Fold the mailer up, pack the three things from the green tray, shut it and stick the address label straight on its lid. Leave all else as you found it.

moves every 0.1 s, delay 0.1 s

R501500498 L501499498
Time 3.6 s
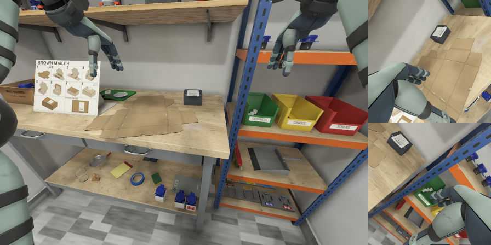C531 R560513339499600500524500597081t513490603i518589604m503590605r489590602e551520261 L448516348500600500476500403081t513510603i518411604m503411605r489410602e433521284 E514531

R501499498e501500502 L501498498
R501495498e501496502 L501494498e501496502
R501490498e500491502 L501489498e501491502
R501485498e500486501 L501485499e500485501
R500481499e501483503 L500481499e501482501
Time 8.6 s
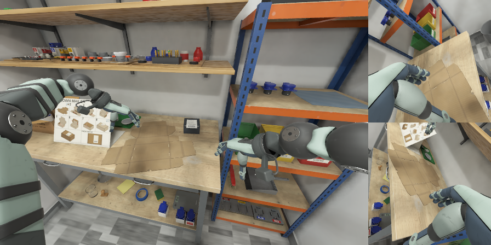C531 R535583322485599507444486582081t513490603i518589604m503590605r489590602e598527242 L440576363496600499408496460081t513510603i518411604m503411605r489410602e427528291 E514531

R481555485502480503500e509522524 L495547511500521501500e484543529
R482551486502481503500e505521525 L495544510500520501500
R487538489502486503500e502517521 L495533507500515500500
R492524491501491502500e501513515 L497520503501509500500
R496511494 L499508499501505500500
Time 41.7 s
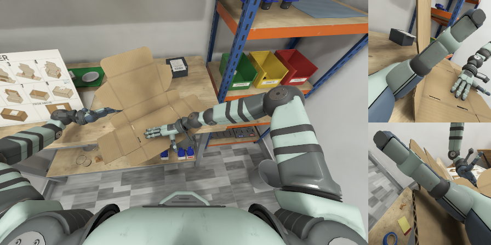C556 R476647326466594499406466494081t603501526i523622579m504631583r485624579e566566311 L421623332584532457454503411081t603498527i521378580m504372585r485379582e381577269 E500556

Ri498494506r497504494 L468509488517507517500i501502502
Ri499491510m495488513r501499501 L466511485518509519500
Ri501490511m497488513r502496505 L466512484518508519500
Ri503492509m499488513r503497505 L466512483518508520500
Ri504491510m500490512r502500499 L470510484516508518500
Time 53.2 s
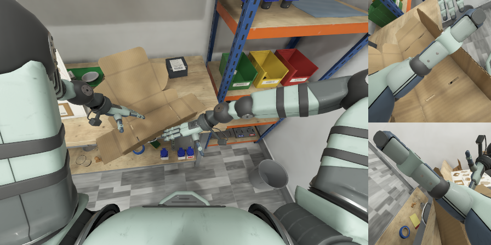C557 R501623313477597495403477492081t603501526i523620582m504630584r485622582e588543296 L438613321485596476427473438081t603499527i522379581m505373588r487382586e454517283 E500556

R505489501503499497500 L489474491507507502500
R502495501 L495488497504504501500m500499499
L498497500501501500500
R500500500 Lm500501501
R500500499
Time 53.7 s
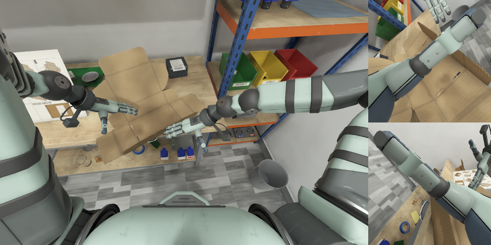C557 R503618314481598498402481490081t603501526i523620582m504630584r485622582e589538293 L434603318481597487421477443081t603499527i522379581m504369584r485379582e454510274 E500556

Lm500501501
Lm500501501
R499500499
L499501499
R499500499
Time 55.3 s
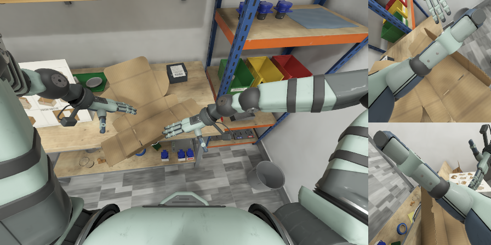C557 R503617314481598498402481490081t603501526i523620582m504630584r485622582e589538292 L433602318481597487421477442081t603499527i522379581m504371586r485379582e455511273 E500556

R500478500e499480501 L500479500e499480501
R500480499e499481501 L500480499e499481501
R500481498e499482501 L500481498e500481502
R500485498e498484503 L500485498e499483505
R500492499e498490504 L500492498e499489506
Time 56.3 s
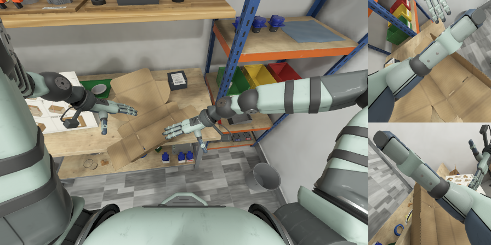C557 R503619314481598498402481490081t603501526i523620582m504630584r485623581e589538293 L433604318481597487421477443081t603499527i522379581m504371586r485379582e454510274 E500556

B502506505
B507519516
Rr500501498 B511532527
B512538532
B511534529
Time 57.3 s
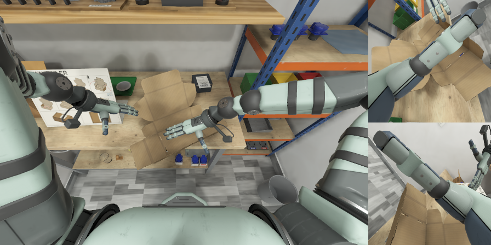C557 R504619313481598498402481490081t603501526i523620582m504630584r485621582e590538292 L435603318481597487421477443081t603499527i522379581m504371586r485379582e456510274 E500556

hold
hold
hold
hold
hold
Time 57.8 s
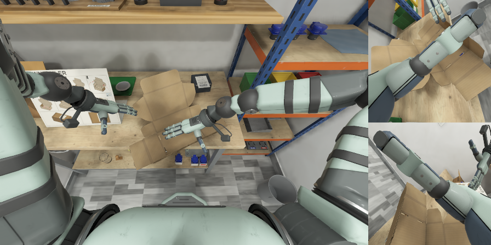C557 R503619313482598498402482490081t603501526i523620582m504630584r485621582e590538292 L434604318482597486421477443081t603499527i522379581m504371586r485379582e456510274 E500556

hold
R509500505500500497500 L504506500500501500500
R517502513501500494500 L505515502499503501500
R530503521501500490500 L510526504499505502500
R543503528501500486500 L515533505499507502500
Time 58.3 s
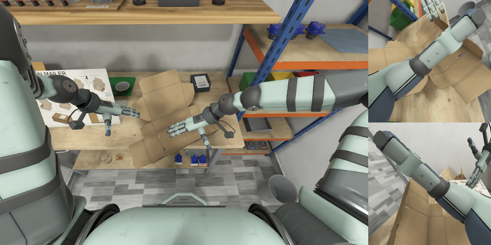C557 R509620318487599499401487489081t603501526i523620582m504630584r485622582e589537292 L436608319480597487420476445081t603499527i522379581m504371586r485379582e455512277 E500556

R550504531502500484500 L519536505499508503500e505518522
R550504530502500484500 L519536505499508503500e503517520
R549504530502500484500 L518537504499508503500e499517519
R546505530502500484500 L517537504499508502500e499518519
R540508528502500485500 L516536504499508502500e501521520
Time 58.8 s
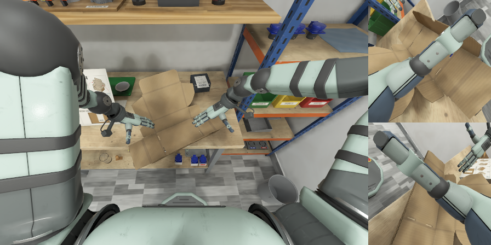C557 R536622335517599502402517489081t603501526i523620582m504630584r485622582e586531290 L445629322473595487414470459081t603499527i522379581m504371586r485379582e457521287 E500556

R530515522501500488500 L515534505499507502500e499521518
R509529510501500492500 L512530505500505502500e497520516
R488541498501500496500 L507525505e499519515
R479543492 L504522505
R480541491 L503521505500500500500
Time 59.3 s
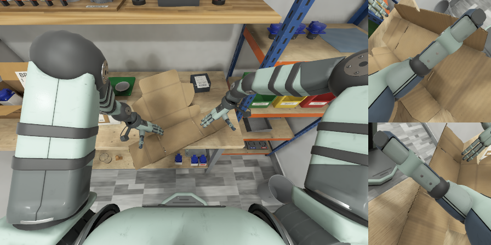C557 R543638342532595503406533490081t603501526i523620582m504630584r485622582e577536297 L451646325469594489412467467081t603499527i522379581m504371586r485379582e457531296 E500556

R487536491 L501518506
R494529490 L500514507
R500519488 L498508508
R503511485 L497503508500501500500
R504505482500501500500 L497500507500503500500
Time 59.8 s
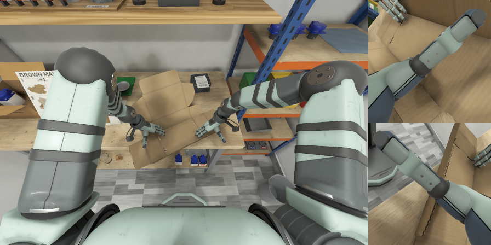C557 R539654337533594504406533490081t603501526i523620582m504630584r485622582e574546303 L452654330469594489411467468081t603499527i522379581m504371586r485379582e456539301 E500556

R504501480500502500500 L499500506501505500500
R504499478500502500500e512499495 L502499505501506500500
R503499477500503500500i501500499 L504499505500507500500
R502499477500503500500i502501498 L505499504500507500500
R501499477500503500500i502500499 L505500504500508500500r500499499
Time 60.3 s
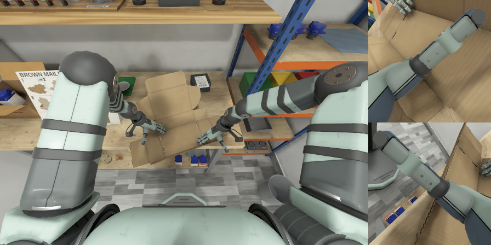C557 R541655326532595502406532494081t603501526i522621581m504630584r485622582e579544301 L452655334468594492408467477081t603499527i522379581m504371586r485379582e456541303 E500556

R499499477500503500500i502499501 L505500504500508500500r499499499
R499499478500503500500i502498503 L506499504500507500500
R499500478500503500500i501497504 L507499503500507500500
R499500478500503500500i501496505 L507499503501507500500r498501501
R499499483i500496505 L506499502501506500500r498502502
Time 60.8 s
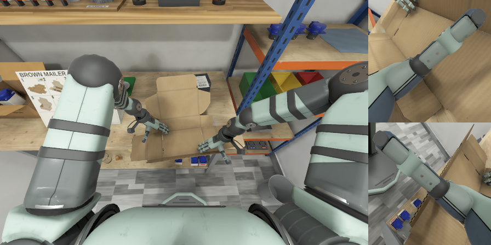C557 R541655314532595500405532500081t603501526i523620581m504630584r485622581e583542298 L456655337467594497406467491081t603499527i522379581m504371586r485377581e457543303 E500556

R499499489500501499500 L504500501500504500500r498503503
R499500493i501498502 Lr499503503
Ri501500500 Lr499502503
Ri502502497 Lr500501502
R500500499i503503495 Lr501501501
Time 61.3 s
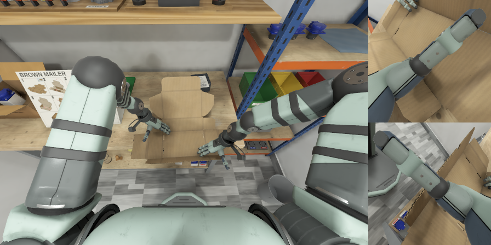C557 R540655310533595499405533502081t603501526i522619583m504630584r485623581e584542298 L458655338467594499406467496081t603499527i522379581m504371586r484379583e458544304 E500556

Ri504503494 Lr502500500
Ri503503495 Lr501497496
R499499500i500500501 L499499499r500498496
Ri498498503 L499499500r500500499
R499499500i497498504 Lr499501501
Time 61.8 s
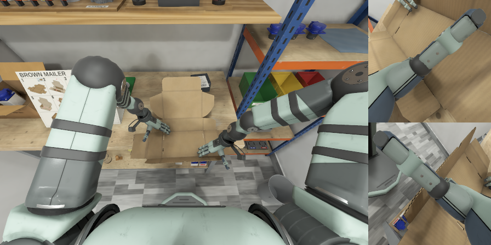C557 R540655310533594499406533502081t603501526i525623578m504630584r485623581e583542298 L457655338467594499406467496081t603499527i522379581m504371586r486378581e458544304 E500556

hold
Ri499499501
hold
R499499500 L499499497r500500501
R499497501 L499498494
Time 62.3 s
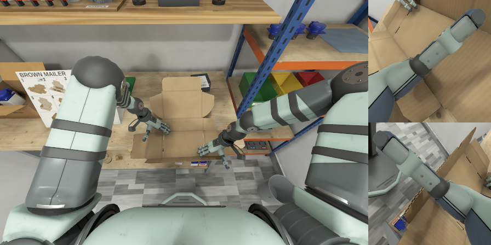C557 R540655310533594499406533502081t603501526i522620581m504630584r485623581e583542298 L457655338467594499406467496081t603499527i522379581m504371586r485378581e458544304 E500556

R499495504 L502497489
R500492506 L506496485
R500488506 L512496484500499499500r500499499e501491495
R500483504 L517498484500498498500e497491496
R502479502500500502500 L518500485500498498500e497493497
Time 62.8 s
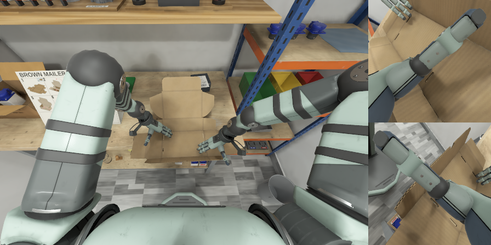C557 R540650313533595499405533502081t603501526i522620581m504630584r485623581e583539296 L461653332468595498405468494081t603499527i522379581m504371586r485378582e460540302 E500556

R506477498500500504500 L519501485500498498500e500495497
R513477494500500507500 L518503488e501499499
R520478490500500512500 L515506491e498503502
R524481487500500515500 L509509495e495506505
R524486484501501516500 L503511497
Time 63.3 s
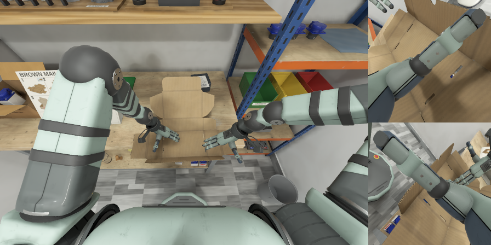C557 R547638311518598500402518502081t603501526i522620581m504630584r485623581e596534284 L470655326470595498405470492081t603499527i522379581m504371586r485377581e460538300 E500556

R522493481501502514500 L497511499
R520502476500502512500e536525459 L492510499
R519508473500503511500e531528459 L490510499m499502502
R518511472500503510500e523523461 L490511499500499501500m499506507
R515511476500503508500e511509474 L490511498m499511513r500498498
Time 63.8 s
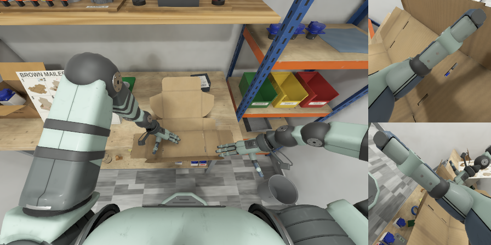C556 R558638299492600501400492506081t603501526i522620581m504630584r485623581e618545260 L469660326472596498404472492081t603499527i523379580m504366578r485376580e456542304 E500556

R509508483500502506500e501496490 L491510499i500502503m498511514r499497495
R505504491500502503500e497493498 L491510499i500504505m498511513r499496494
R501501497 Li500506508m497511514r498496494
Li500509510m497511514r498497494
Lm497510514r500502502
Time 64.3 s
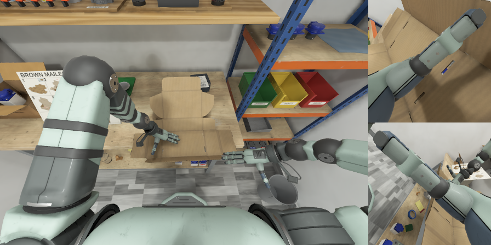C556 R562642293484599502402484509081t603501526i522620581m504630584r485623581e621546253 L468662326475597499403475492081t603499527i523377578m504364575r484372574e453545305 E500556

L493507499499499506500i500508509r501504506
L493507499i500508509m496510514
Lm496510514r501500500
Lr502498497
Li500507507r502496495
R498500501 Li500506507r502496494
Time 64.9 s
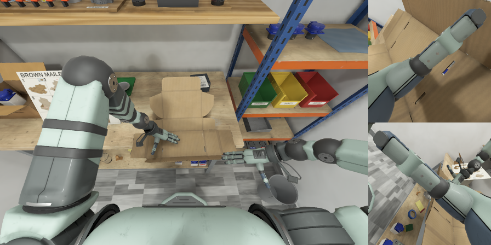C556 R562642293485599502402484509081t603501526i522620581m504630584r485623581e620546254 L468662326476597499403476492081t603499527i523378580m504365577r485375578e452545306 E500556

Lr500499498
Li499507508m495511514r499504506
Li499505506m495511514r499506508
Li499504505
R499501499 Li500503504r500504505
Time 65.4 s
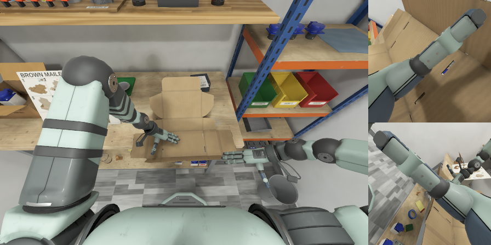C556 R562642294485599502402485509081t603501526i522620581m504630584r485623581e620546254 L468662326476597499403476492081t603499527i522377579m503364577r485375578e452545306 E500556

R499508495500502500500e499501504 Li501502502m496511514r500507507
R500519489499505499500e499502508 Li502500500m497511514r500509510
R502534482499508498500e500509515 Li502497496r500511511
R502543479500511498500e504522514 Li502496495m498511514r499510511
R499540488500509499500e509532506 Li502497495
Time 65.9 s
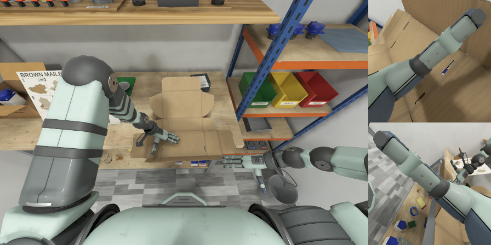C556 R563651289486599502402486516081t603501526i522620581m504630584r485623581e620548258 L468662327476597499403476492081t603499527i523377578m503365577r485377580e452545306 E500556

R495532500500505499500e510538499 Li500501501
R493518512e507530497 Li498505506r499511511
R493504520500500498500e503517500
R495494523e498500509 Li499503504
R497488524499499497500e494491515 Li499504505
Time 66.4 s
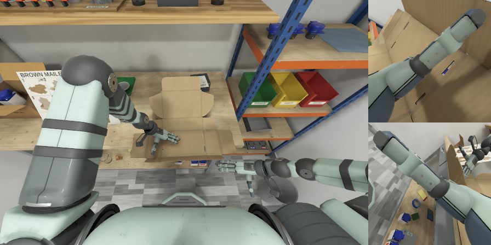C556 R561665290489599503404488525081t603501526i522620581m504630584r485623581e624564259 L468662327476597500403476492081t603499527i523378579m503365577r485377581e452544306 E500556

R495485524499498496500 Li499504506m499511514r500510510
R493485525499498495500r499503496 Li498504506
R491486524499496495500r498504494 Li498505507
R487487523499493495500 Li498506506
R484490522499491495500r497504494 Li499501501m499511513r501509509
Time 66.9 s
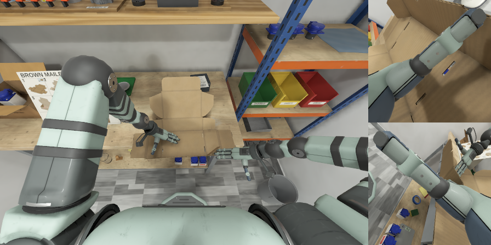C556 R560659302495600501403495522081t603501526i522620581m504630584r486623581e618557270 L468662327477597500403477492081t603499527i523379581m504366578r485378581e452545306 E500556

R482492521499489495500r497504494 Li499496494m499511513r501508508
R478494519500486495500m500502497r498504494 Lm499511513r501507506
R475496516500485496500m499504494r501498502 Li499496494r500506506
R473500511500484497500m498504494r502496505 Li500496494m498511513
R473504506500482497500m497504494r502495507 Li500496494m497511513r499507508
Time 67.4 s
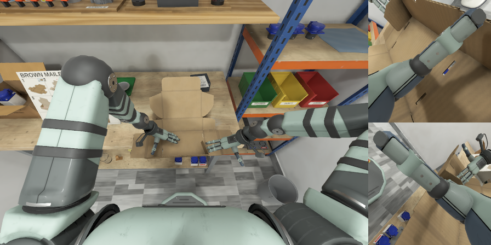C556 R549654315505600500400505497081t603501526i522620581m504629586r483627575e603549288 L468662326477597500403477492081t603499527i522377579m504365578r486378581e452545305 E500556

R476507502500482499500i501501499m499504494 Li501496494r499509509
R480508499500484501500i501500501m501502498 Li501498497m496511513r498511511
R487506498500490501500i502499502m502501499 Li501502503
R494503499500496500500i503499501m501499502 Li500504506r498512511
Ri503500499m500498503 Lm496511513
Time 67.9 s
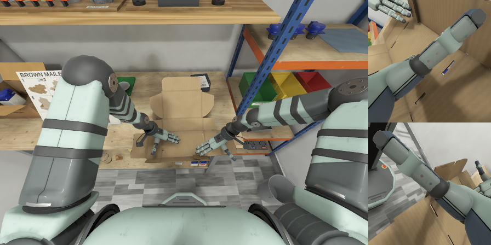C556 R538657316506600502405506469081t603501526i522620582m503632582r485622582e590550299 L468662326476597500403476493081t603499527i523374574m503365577r485377580e453544305 E500556

Ri502502498m500498503 Lr499512511
Ri502502497 Li500501501m497511513r500510510
Ri501502497 Li500499499m498511513r500508509
Ri499502497 Li500499498m499511513r501507508
Ri498504494m500500499 Li500500499m500511513
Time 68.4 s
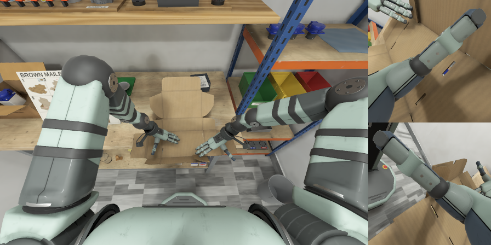C556 R538657316506600502405506468081t603501526i524621581m504630585r485622582e589551299 L468662326476597500403476493081t603499527i523377578m503365578r484378581e453544305 E500556

R500499500500501500500i498504494 Li500502503r502509509
R504497501500503500500i499504494m500501498 Li500503504
R512493502500509499500i500504494m500503496 Lr500509509
R521488502501514499500i503504494 Li499504504m498511513r499510510
R527482500501516500500i505503494e531491471 Li499505506m497511513
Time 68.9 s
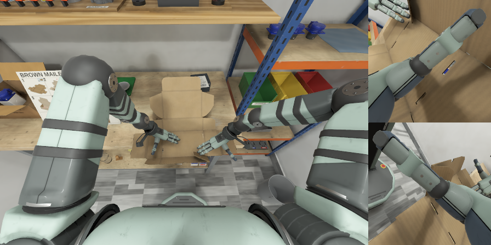C556 R541656316506600501403506475081t603501526i521624577m504628587r485622582e592550297 L468662326476597500403477492081t603499527i523377579m505365577r486377581e453544305 E500556

R530478498500516500500i503500500e532490466 Li498507507m496511513r498511510
R533475506500510499500i500497504e522488470 Li498508508m496511513r498511510
R533473518500503498500i498497504 Li499508509m496511513r498511510
R531477532499499495500i498496505 Lr499509509
R528483543499499491500m500501498 Li501507507m498511512r500508508
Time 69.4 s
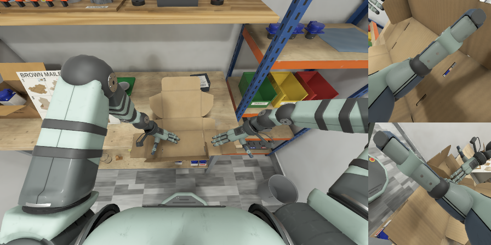C556 R558643320507600501400507496081t603501526i524623578m504630585r485622582e605543282 L468661327477597500403477492081t603499527i521380582m503367579r484379583e452544306 E500556

R523491552500503487500 Li503504504m499511512r501506507
R518498554500506484500i500499501 Li504501501m500511513r502505506
R512501542500505487500 Li504501500m500510512r502505505
R507500527501504491500 Li503500499r501503504
R504500513m500503496 Li501500499r499501501
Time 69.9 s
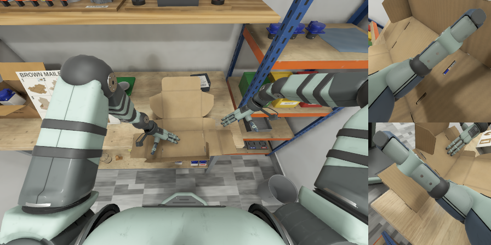C556 R572639345528596498404528501081t603501526i522620581m504629586r485622582e591541293 L468661326477597500403477492081t603499527i524378580m505366578r487377581e452544305 E500556

R501500503501501498500 Li498502502m496511513r497501501
Li496505506m494511514r496500499
Li495506508m493511514r495501500
R498500502 Li495505506m494511513r496503502
R497505509500498500500m500501498 Li497506507r498507507
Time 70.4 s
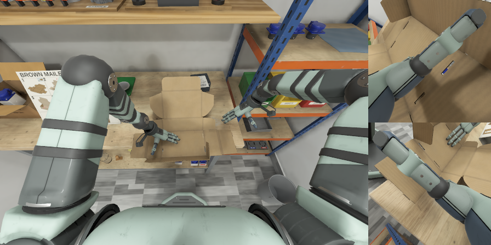C556 R574639348532595499406533504081t603501526i522620581m504630585r485622582e588541295 L468662326476597499403476492081t603499527i522377579m503364576r484375578e453544305 E500556

R496513519500497500500 Li499508510m498511514r500508510
R493522533500496499500 Li502509510m500511514r503504506
R490528542500495498500 Li503510510m502511513r505504506
R486526532500496499500 Li505507507m503511514r506506507
R482519516500497499500m500503496 Li504504504m502511513r506507507
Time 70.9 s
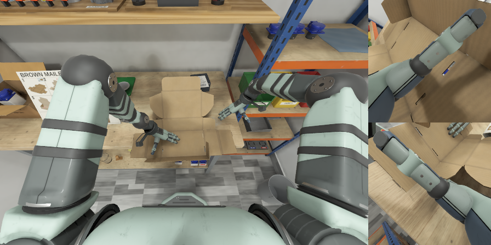C556 R571648362534594500406534498081t603501526i523620581m504629586r485622582e579554306 L468661326477597499403477492081t603499527i523379581m504366578r485377581e452544305 E500556

R480511499 Li501504503r503505505
R479506487 Li497502502m496511513r499503503
R484501482 Li494503503m493511513r496504504
R490496480501501500500 Li492504504m491511513r494505505
R495492477501502501500m500501498e515484491 Li492505505m491511513r494506506
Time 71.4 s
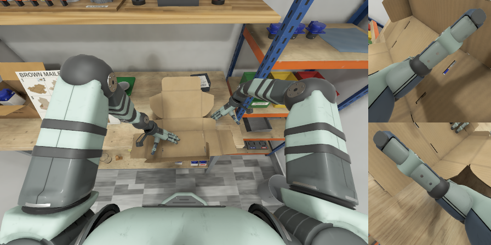C556 R562654361535594501406535495081t603501526i522620581m504630585r485622582e574557307 L468661326477597499403477492081t603499527i523379580m505365578r486377580e453544305 E500556

R498489475500502501500e518483488 Li494506507m492511513r496507507
R498488474499502501500i501500501 Li498505506m495511513r500508508
R494489475500503501500i501499502 Li502505506m499511513r503508509
R490492476500503502500 Li505506506m502511513r507509509
R486494477500503503500i502499500 Li507506506m504511513r509509509
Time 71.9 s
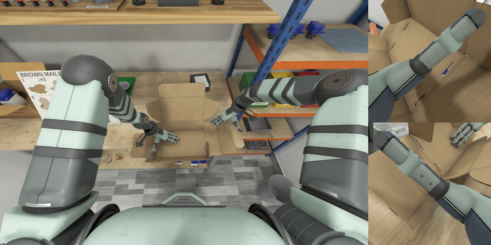C556 R560649348533594501406533500081t603501526i522620582m504629586r485622582e583547301 L468661326477597500403477493081t603499527i520379581m501366578r482378581e453544305 E500556

R482496479500503504500i503504494 Li507506506m504511513r508509508
R479498481500503505500i503504494 Lm502511513
R477502484500504506500i503505493 Li501505505m498511513r502507507
R475506487500505507500i502504495m500504495 Li497504504m494511513r498506507
R474509491500506508500i499500501m502505494 Li494503504m491511513r495506506
